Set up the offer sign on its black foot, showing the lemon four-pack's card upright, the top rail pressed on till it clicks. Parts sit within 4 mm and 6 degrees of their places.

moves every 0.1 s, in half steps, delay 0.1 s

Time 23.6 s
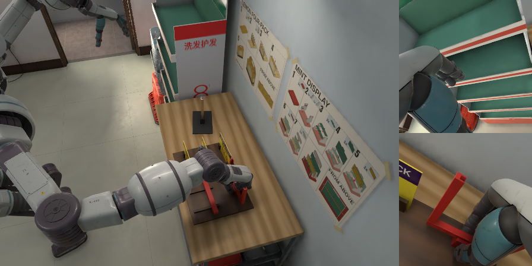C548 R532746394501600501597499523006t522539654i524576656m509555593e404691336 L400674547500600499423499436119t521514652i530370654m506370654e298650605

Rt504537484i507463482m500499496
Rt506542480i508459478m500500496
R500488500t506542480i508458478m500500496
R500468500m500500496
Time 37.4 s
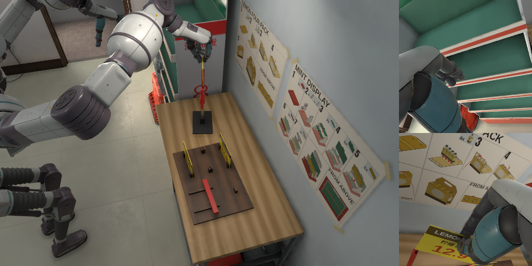C548 R500664488513599507597489480000t522549652i525566654m509555578e420637387 L400674547500600499423499436119t521514652i530370654m506370654e298650605

R502510501500508503500
R502510501500506503500
R500510500
R500510497
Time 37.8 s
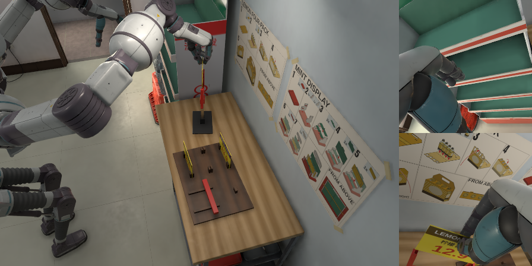C548 R500666488511599507596491474000t522549652i525566654m509555578e420637388 L400674547500600499423499436119t521514652i530370654m506370654e298650605

R499508494
R499508494
R500506497
R500506500499500502500
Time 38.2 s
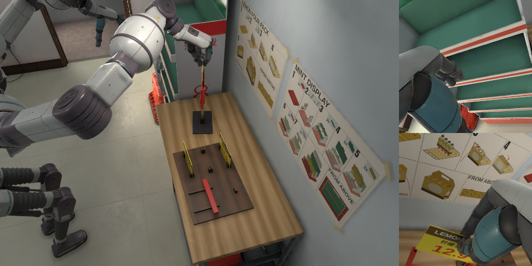C548 R500668487511599507596491474000t522549652i525566654m509555578e420638387 L400674547500600499423499436119t521514652i530370654m506370654e298650605

R500508503494500501500
R499508507493500499500
R499508510493500499500
R501506508
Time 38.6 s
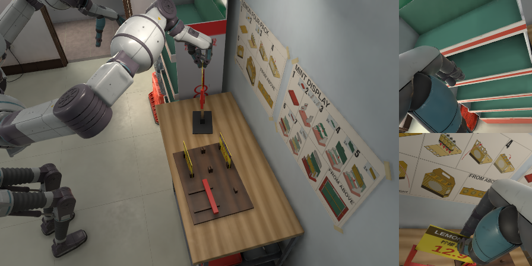C548 R500670488511599503596490475000t522549652i525566654m509555578e420637390 L400674547500600499423499436119t521514652i530370654m506370654e298650605

R500504503497500500500
hold
hold
hold
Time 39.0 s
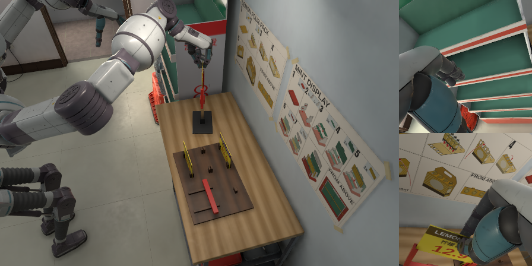C548 R500670489511599501596490475000t522549652i525566654m509555578e420637391 L400674547500600499423499436119t521514652i530370654m506370654e298650605

R500520503e506510502
R501544506497500500500e510518503
R502566504e513524500
R502572501e512526495
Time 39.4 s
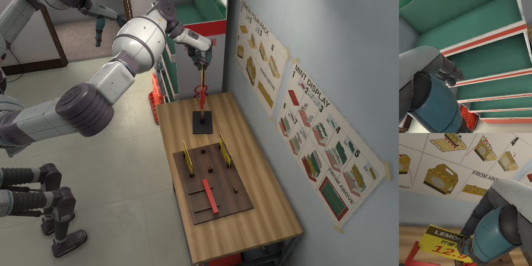C548 R500676489511599500596490475000t522549652i525566654m509555578e422640390 L400674547500600499423499436119t521514652i530370654m506370654e298650605

R501570498
R500556500500500500500
R500536500
R499520502
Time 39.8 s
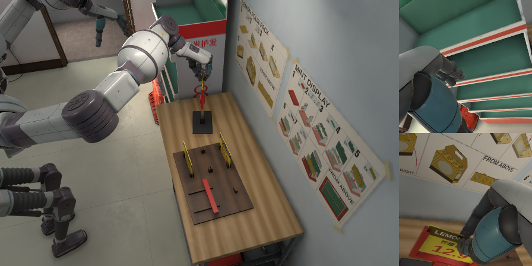C548 R501689489511599500596490475000t522549652i525566654m509555578e424644389 L400674547500600499423499436119t521514652i530370654m506370654e298650605

hold
R500504500
hold
hold
R500498500t502510497i502491497
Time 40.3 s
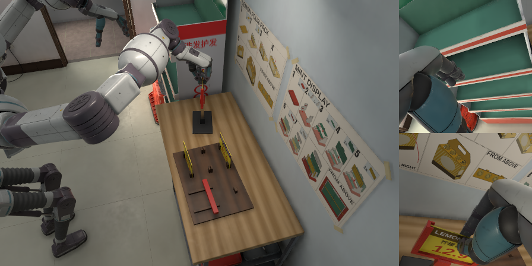C548 R500691489511599500596490475000t522549652i525566654m509555578e424644389 L400674547500600499423499436119t521514652i530370654m506370654e298650605

Rt501503499i501497499
Rt500499500i500501500
hold
Rt500499500
Ri500501500
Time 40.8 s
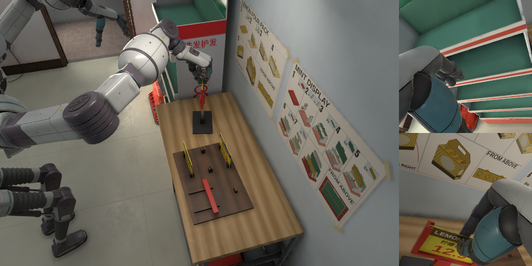C548 R500691489511599500596490475000t522548652i525568654m509555578e424644389 L400674547500600499423499436119t521514652i530370654m506370654e298650605

Rt500497500i499503500
R500496500t500492500i498509500m500499503
R500476500t500488500i498512500m500499505
R499454494t500488501i498513501m500497507
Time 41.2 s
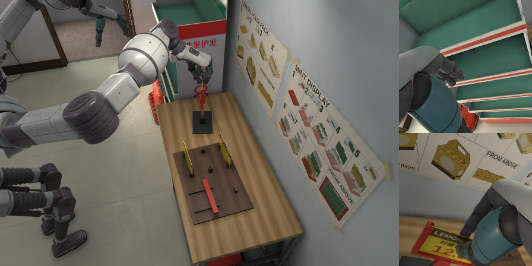C548 R501689489511599500596490475004t521540653i524576654m509555581e423643389 L400674547500600499423499436119t521514652i530370654m506370654e298650605

R502438470500496500500m500500508
R502438439499490502500
R507462407500488503500t500498500m500500504
R510492388500490503500m500500503e483548402
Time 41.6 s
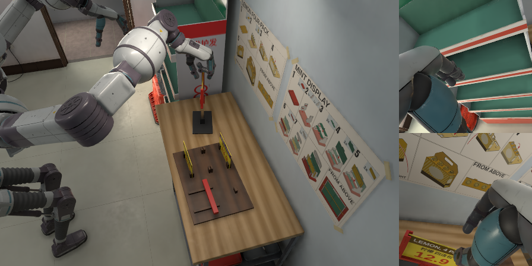C548 R501678478510599500598490480016t521533653i523584655m509554589e420643380 L400674548500600499423499436119t521514652i530370654m506370654e298650605

R511520384500490503500m500500503
R511534387500488503500
R508544390499488502500m500501502
R506548393499488502500
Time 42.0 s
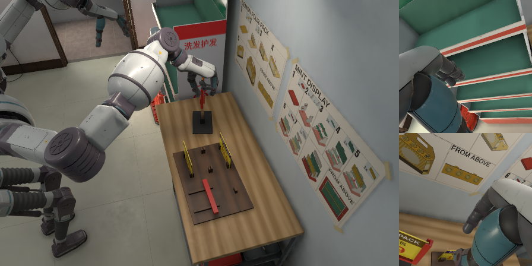C548 R503684455509600501599491488017t521532653i523584655m509554592e415657359 L400674547500600499423499436119t521514652i530370654m506370654e298650605

R506552396499490502500
R508558397500490503500
R508562400500488503500
R509566401499488502500
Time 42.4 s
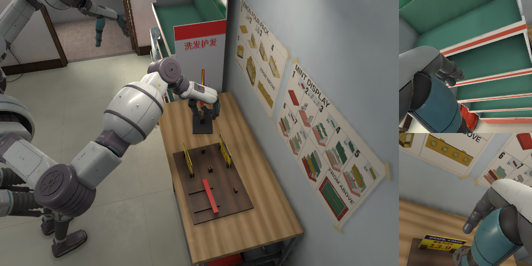C548 R504695433508600502600492497017t521532653i523584655m509555592e408675343 L400674547500600499423499436119t521514652i530370654m506370654e298650605

R508568403499490502500
R506570406499490502500
R506570409499488502500
R506574409499488502500
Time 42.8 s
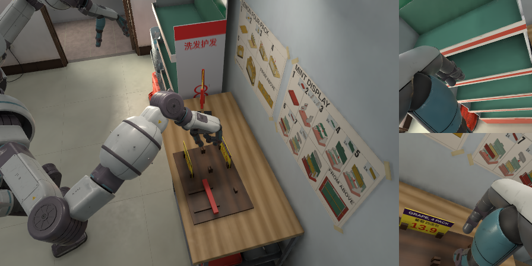C548 R505707416507600502600493504017t521532653i523584655m509555592e402689334 L400674547500600499423499436119t521514652i530370654m506370654e298650605

R507578410500490503500
R506580414500490503500e455572470
R507580417499488502500e456560474
R506580421499490502500
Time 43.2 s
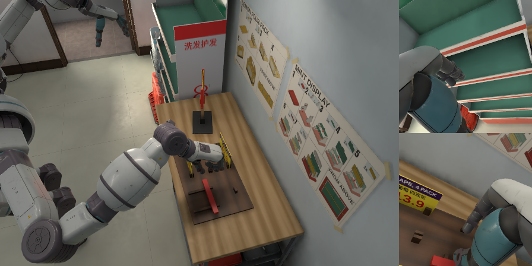C548 R507725395505600502599495513017t521532653i523584655m509555592e390709326 L400674547500600499423499436119t521514652i530370654m506370654e298650605

R504568439499492502500
R502552457499494502500
R501532480500496500500
R501520493
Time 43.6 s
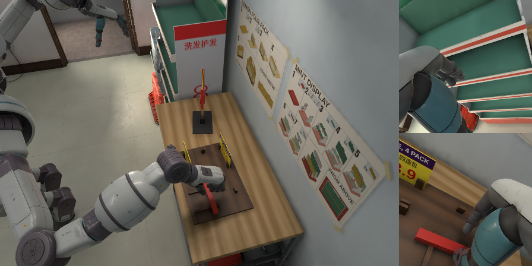C548 R507736386504600502598496518017t521532653i523584655m509555593e386716324 L400674547500600499423500436119t521514652i530370654m506370654e298650605

hold
hold
hold
R497512503
R498524506
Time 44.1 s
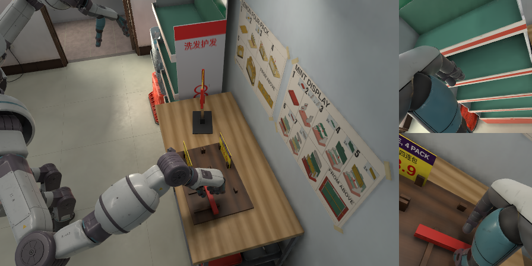C548 R507738386504600502598495518017t521532653i523584655m509555593e385717324 L400674547500600499423499436119t521514652i530370654m506370654e298650605

R499530504
R500524503
R499518502
R499510502
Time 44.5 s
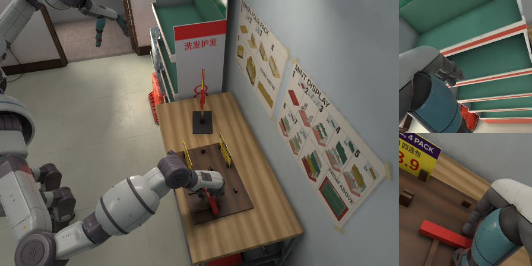C548 R507743387504600502598495518017t521532653i523584655m509555593e384719323 L400674547500600499423499436119t521514652i530370654m506370654e298650605

R500506500
hold
hold
hold
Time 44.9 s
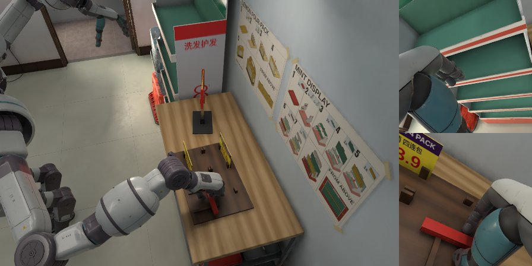C548 R507744387504600502598495518017t521532653i523584655m509555593e384719323 L400674547500600499423499436119t521514652i530370654m506370654e298650605

Rt500503500i501496500
Rt500505500i501495500
Ri501494500
Rt500504500i500495500
Rt500504500i500495500
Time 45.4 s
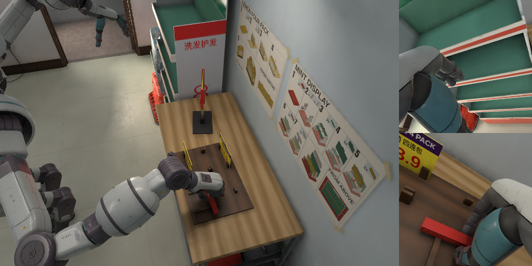C548 R507744387504600502598495518010t522536653i524579655m509555593e384719323 L400674547500600499423499436119t521514652i530370654m506370654e298650605

Rt500504500i501495500
Rt500504500i501494500
Rt500507498i501492498
Rt502523492i504477491m500500497
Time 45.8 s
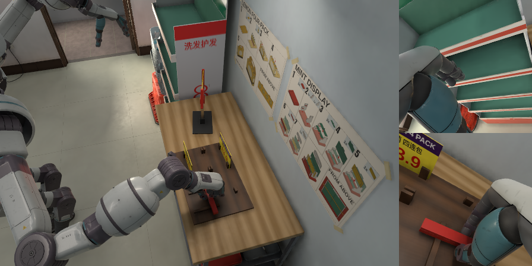C548 R507744387504600502598495518005t522539654i524575656m509555593e384719323 L400674547500600499423499436119t521514652i530370654m506370654e298650605

Rt504537484i507464482m500499496
R500488500t506541481i508461479
R499466502500502500500t506542480i507460478m500500496
R498436509500504500500t507541481m500500496
